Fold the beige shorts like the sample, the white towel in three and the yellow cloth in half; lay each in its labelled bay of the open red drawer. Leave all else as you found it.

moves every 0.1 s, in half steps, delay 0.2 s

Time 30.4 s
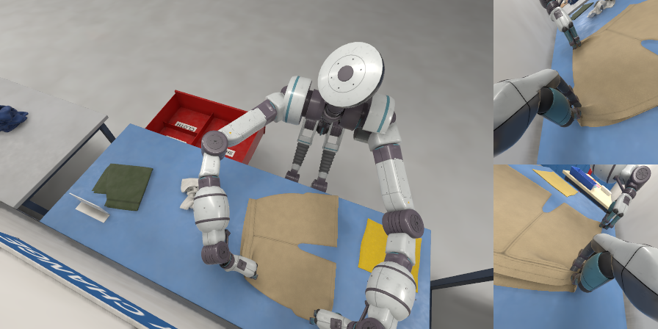C558 R496791297499600498593500464000t522552650i530571654m505570654e460708411 L573787249500600498597500477000t523447651i530430655m506435651e661742331

R502472510490500502500m501492497 L504442520490500502500i500519492
R502474510490500500500 L506442524490500504500t502480491
R502474512490500500500 L506444528492500504500t502480492
R502478514492500502500t503519492m501492496 L508446530492500504500
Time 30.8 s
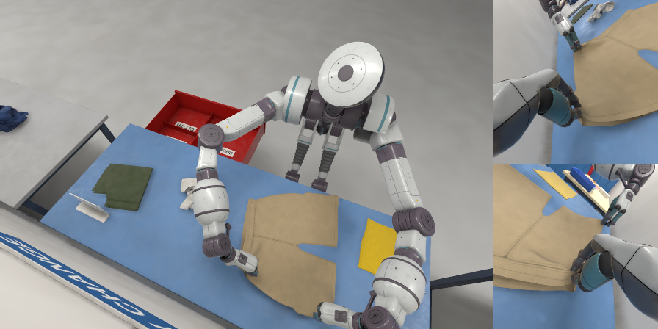C558 R496785298497600491593499464000t522552651i531571654m506570654e456705417 L574774253499600490597499477000t523447651i530430655m506437651e671739331

R504478514492500502500 L508448532492500502500
R502478514490500502500 L510450534492500502500
R504478512490500502500 L508448534492500502500t501480491m500501500
R502480514490500502500 L508448534490500504500i498520492e540484506
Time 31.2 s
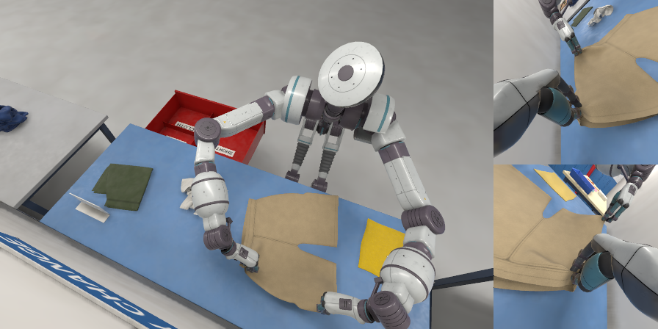C558 R497780301496599484593498464000t522552651i531571654m506570654e453702423 L575763259497599484597499477000t524447651i531430655m506437650e680738333

R504480514490500502500 L508450534490500504500
R502480516490500502500 L510454540492502502500
R504482516490500502500 L510458544492502502500
R502486516490500502500 L512460546490500502500
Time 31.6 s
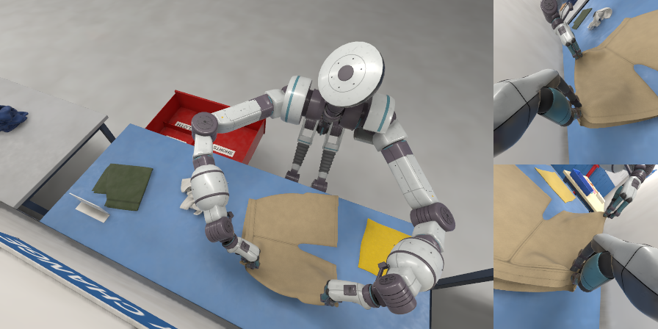C558 R497776303494597478593497464000t522552651i531571654m506570654e450700427 L577753265495597477597500477000t524447651i531430655m506438651e686736334

R504486518490500502500 L512462548490500504500
R506484518488500502500 L512462550490500504500
R504484518488500504500 L512462550490500502500
R504486518490500502500 L512462550490500502500
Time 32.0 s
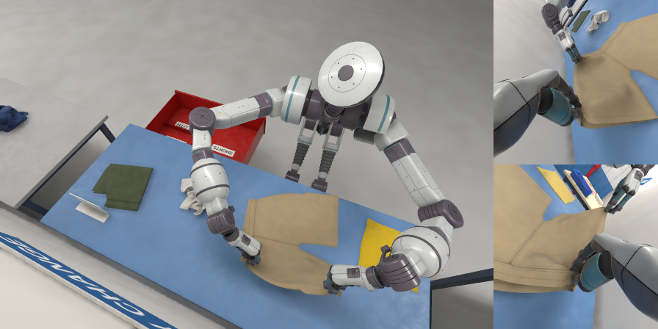C558 R498773306493595471593496464000t522552651i531571654m506570654e447698434 L579745274493595470597500477000t523447651i531430655m506438651e694735336

R502488516490500502500 L510466544492500502500e530486510
R502490512492500502500 L508474534494500502500e526486508
R502494508 L504482520496502502500
R502498504498500500500 L504494508
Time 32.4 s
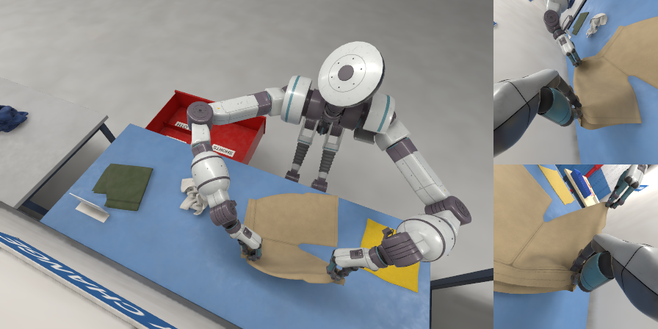C558 R499769310491592462593495464000t522552651i531571654m506570654e444696441 L581736285492592462597499477000t523447651i531430655m506438651e703732339

hold
hold
hold
hold
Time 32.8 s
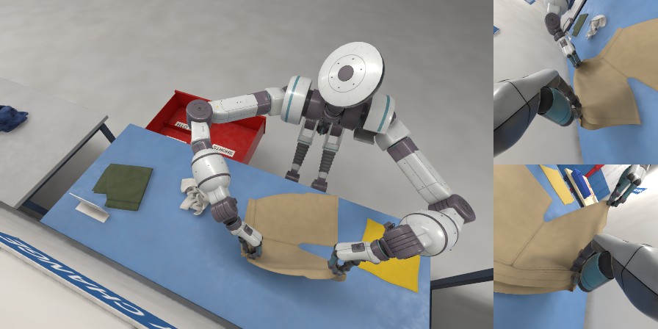C558 R499769310490591461593495464000t522552651i531571654m506570654e444696442 L582735287491591461597500477000t523447651i531430655m506438651e704732339

hold
hold
hold
hold
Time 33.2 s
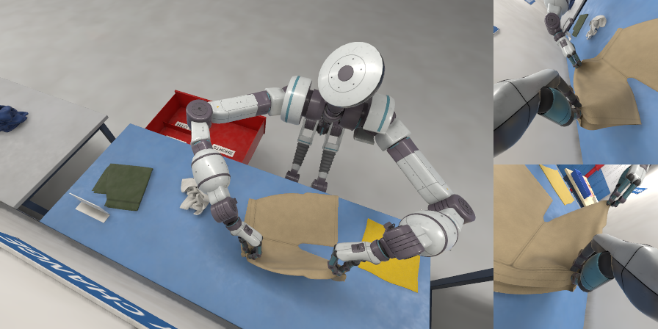C558 R499768311490591461593495464000t522552651i531571654m506570654e444696442 L582735287491592461597500477000t523447651i531430655m506438651e704732339

hold
hold
hold
hold
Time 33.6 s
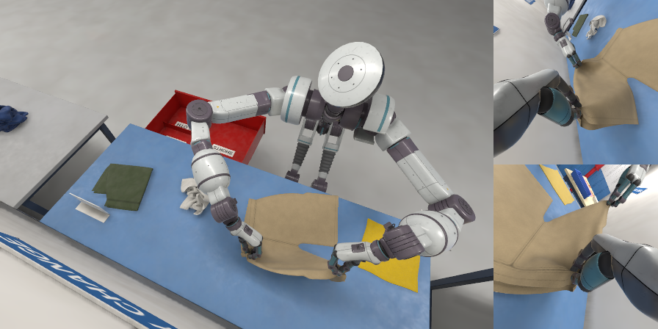C558 R499769310490592461593495464000t522552651i531571654m506570654e444696442 L582735287491592461597500477000t523447651i531430655m506438651e704732339

hold
hold
hold
hold
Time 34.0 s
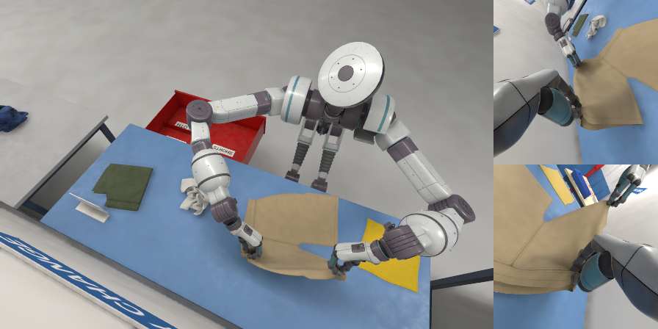C558 R499769310490592461593495464000t522552651i531571654m506570654e444696442 L582735287491592461597500477000t523447651i531430655m506438651e704732339

hold
hold
hold
hold
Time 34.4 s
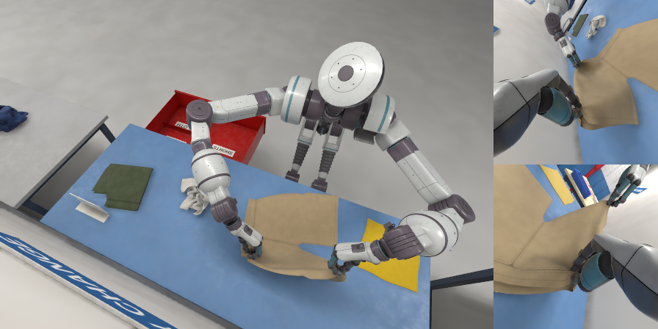C558 R499769310490592461593495464000t522552651i531571654m506570654e444696442 L582735287491592461597500477000t523447651i531430655m506438651e704732339

hold
hold
hold
hold
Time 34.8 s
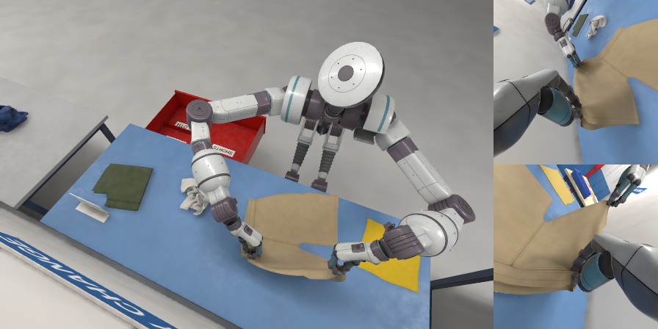C558 R499769310490592461593495464000t522552651i531571654m506570654e444696442 L582735287491592461597500477000t523447651i531430655m506438651e704732339

hold
hold
B497500500
B488498500
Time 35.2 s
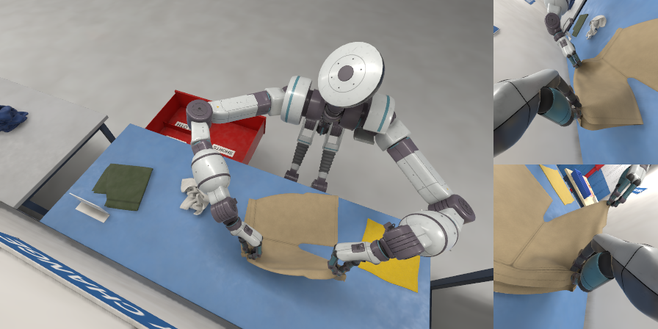C558 R499769310490592461593495464000t522552651i531571654m506570654e444696442 L582735287491592461597500477000t523447651i531430655m506438651e704732339

B475497500
B461495500
R502490510 B449494500
B441492500
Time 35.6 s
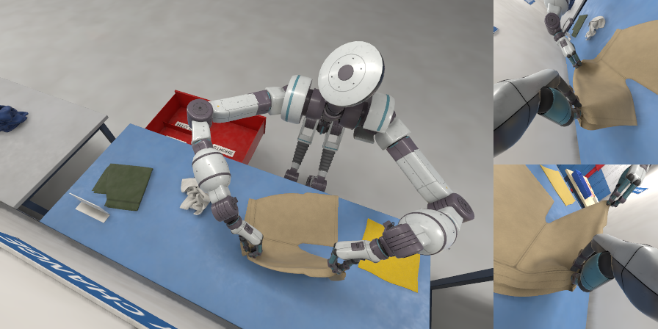C558 R500770314491592461593495464000t522552651i531571654m506570654e445696446 L583736290491592461597500477000t523447651i531430655m506438651e705732344

B437492500
B436492500
B438492500
B443492500
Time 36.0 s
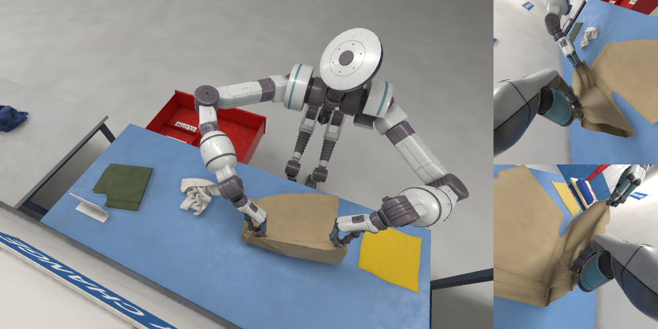C558 R506768338490592461593495464000t522552651i531571654m506570654e451696469 L589735314491592461597500477000t523447651i531430655m506438651e710732367

B451493500
B462495500
B475497500
B488499500
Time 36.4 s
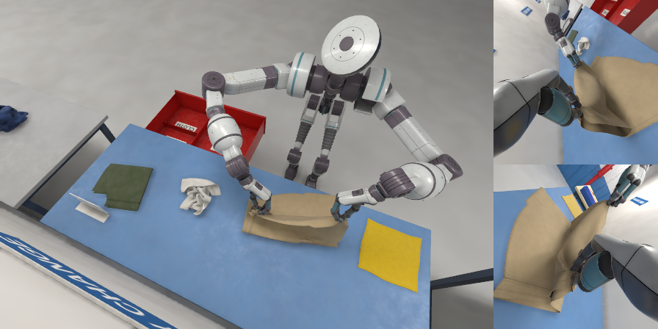C558 R512768364490591460593494464000t522552651i531571654m506570654e457696497 L595734341491591460597500477000t523447651i531430655m506438651e717732394

hold
hold
hold
hold
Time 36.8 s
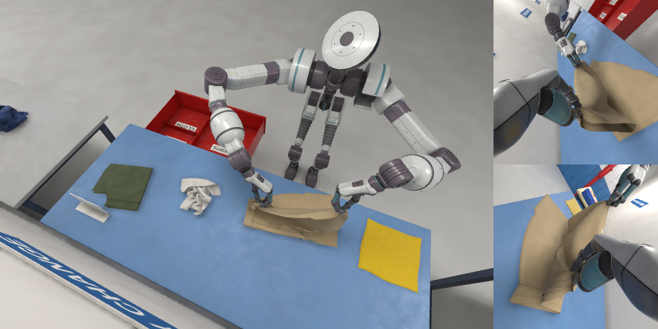C558 R513768368490591461593495464000t522552651i531571654m506570654e458696500 L596735345491591461597500477000t523447651i531430655m506438651e718732397

hold
hold
hold
hold
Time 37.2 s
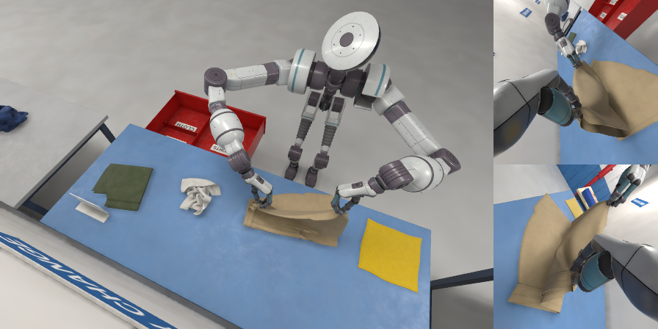C558 R513768368490591461593495464000t522552651i531571654m506570654e458696500 L596735345491591461597500477000t523447651i531430655m506438651e718732397

hold
hold
hold
hold
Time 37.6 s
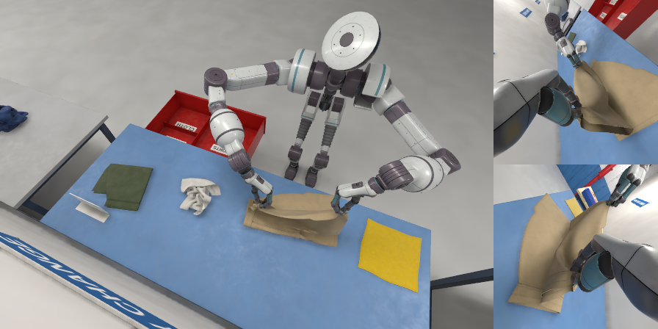C558 R513769368490592461593495464000t522552651i531571654m506570654e458696500 L596735344491592461597500477000t523447651i531430655m506438651e718732397

hold
hold
hold
hold
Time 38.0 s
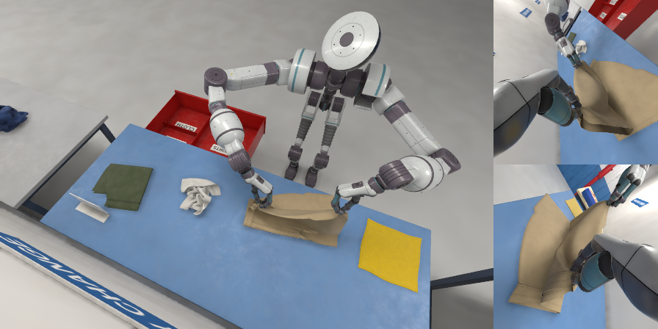C558 R513769368490592461593495464000t522552651i531571654m506570654e458696500 L596735344491592461597500477000t523447651i531430655m506438651e718732397

hold
hold
hold
hold
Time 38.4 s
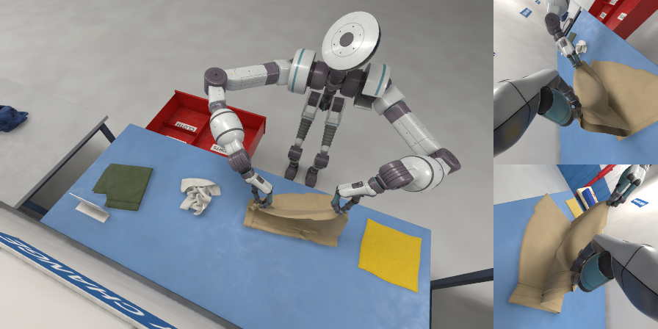C558 R513768368490592461593495464000t522552651i531571654m506570654e458696500 L596735344491592461597500477000t523447651i531430655m506438651e718732397

hold
hold
hold
hold
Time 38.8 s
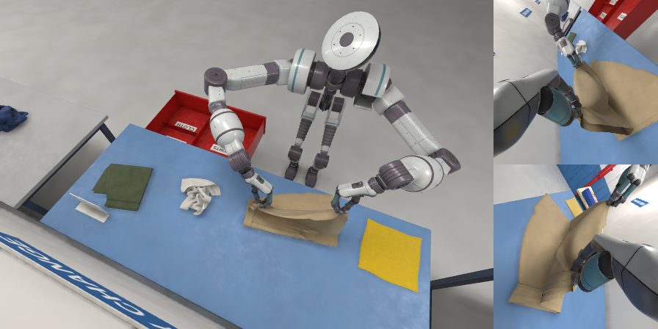C558 R513768368490592461593495464000t522552651i531571654m506570654e458696500 L596735344491592461597500477000t523447651i531430655m506438651e718732397

hold
hold
hold
hold
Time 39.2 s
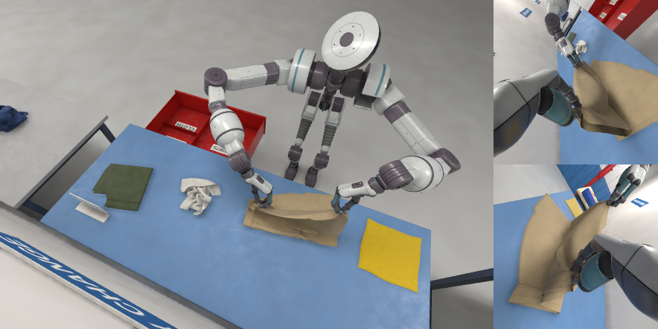C558 R513768368490592461593495464000t522552651i531571654m506570654e458696500 L596735344491592461597500477000t523447651i531430655m506438651e718732397

hold
hold
hold
hold
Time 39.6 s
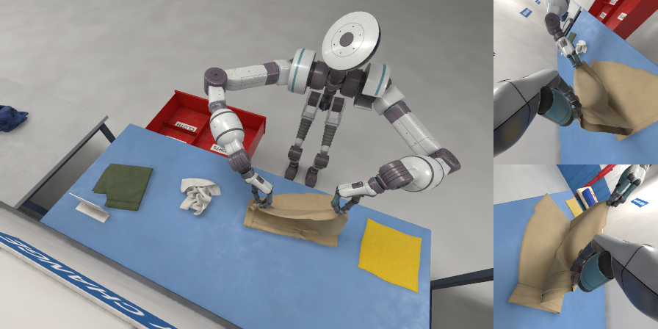C558 R513768368490592461593495464000t522552651i531571654m506570654e458696500 L596735344491592461597500477000t523447651i531430655m506438651e718732397

R498496492494500502500 L498498492494500502500
R496490480488500502500 L496496482488500502500
R494484468482500504500 L494492470482500504500
R490480460478500506500 L492490462478500506500
R490480456474500506500 L492492458476500506500
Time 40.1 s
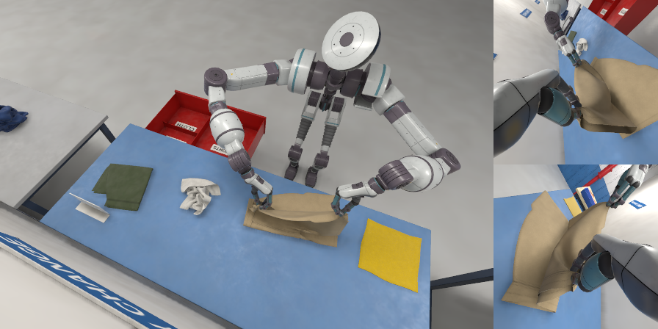C558 R512766364489588454593493465000t522552651i531571654m506570654e458697499 L595734341489588454597500477000t523447651i531430655m506438651e718732397

R490480454474500506500 L492492458474500506500
R490482452474500506500 L490492458474500506500
R488484452474500506500 L490494458474500506500
R486492452474500506500 L490496456474500506500
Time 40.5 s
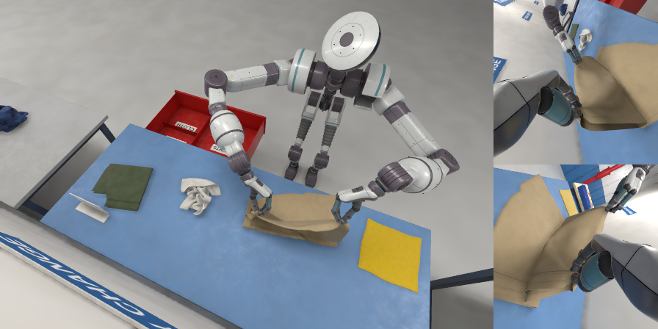C558 R510762355486580441594492466000t522552651i531571654m506570654e458698498 L593732332486580441597500477000t523446651i531430655m506438651e718733397

R486492450476500506500 L490498456476500506500
R486496448476500506500 L490498456476500506500
R488494450476500506500 L490498458476500506500e504510504
R490498460480502504500 L492500466480500506500
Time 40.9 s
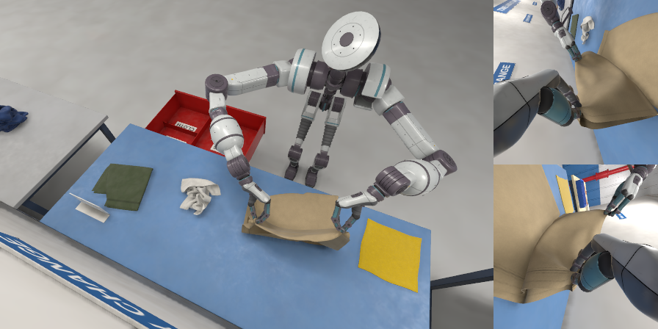C558 R507759343483566427594489468000t522552651i531571654m506570654e459705494 L591730321483567427597499477000t524446651i531430655m506438651e717737398

R494496470486502504500 L494500476484500504500
R496498484492500502500 L498500488
L500498496
R500500502498500500500
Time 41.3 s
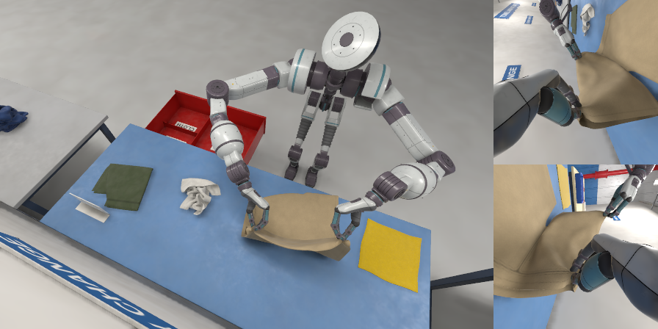C558 R506759336481558421594489468000t522553651i531571654m506568653e460709492 L589730316481558421597500477000t524446651i531430655m506438651e717738398

hold
hold
hold
hold
